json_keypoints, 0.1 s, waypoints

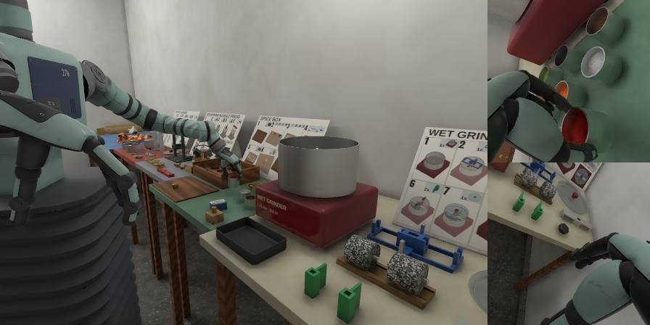R 310 -428 261, 0 0 -100, 100 0 0, 81, tips 13 -10 103, 18 89 104, 3 90 105. L 499 285 67, 11 18 -98, -87 50 0, 24, tips 13 -13 104, 14 -63 105, 5 -37 57. Base. Camera 445 -671 364, 10 97 -24, 99 -10 -2
{"right": {"points": [310.3, -428.4, 381.2, 259.8, -428.1, 261.3, 360.4, -428.1, 261.1], "thumb": [12.6, -10.3, 103.3], "index": [17.8, 89.0, 104.3], "middle": [3.4, 89.6, 105.3]}, "left": {"points": [486.6, 263.1, 184.1, 480.4, 296.1, 66.8, 518.4, 274.2, 66.9], "thumb": [12.9, -13.5, 104.5], "index": [13.7, -63.3, 105.3], "middle": [5.5, -36.6, 56.5]}, "base": [0.0, 0.0, 0.000]}

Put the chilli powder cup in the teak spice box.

{"right": {"points": [310.1, -428.4, 381.1, 259.6, -428.2, 261.2, 360.2, -428.2, 261.1]}, "left": {"points": [487.4, 265.2, 207.8, 487.1, 295.0, 90.7, 512.5, 280.3, 90.5], "thumb": [14.0, -33.5, 100.4], "index": [15.5, -42.7, 100.2], "middle": [5.4, -36.6, 54.9]}, "base": [-0.1, -0.3, -0.001]}
